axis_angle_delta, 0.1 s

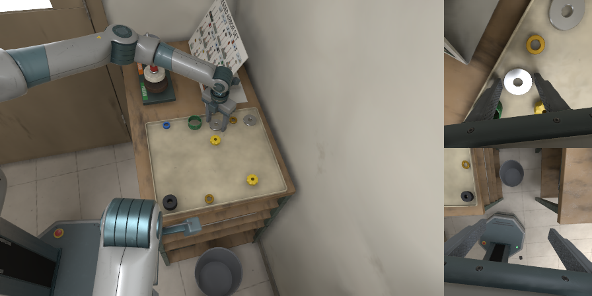R 507 -125 342, 0 0 -100, 0 -100 0, 128. L 700 462 16, 0 0 -100, 76 -65 0, 67. Base. Camera 589 -253 1020, 11 51 -85, 99 -7 8

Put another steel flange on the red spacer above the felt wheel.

right position: 0.0 0.0 0.0
left position: 0.0 -0.1 0.0; rotation: -0.14 0.18 -0.97 0.4; gripper: 4.9
base: 0.0 0.0 0.0
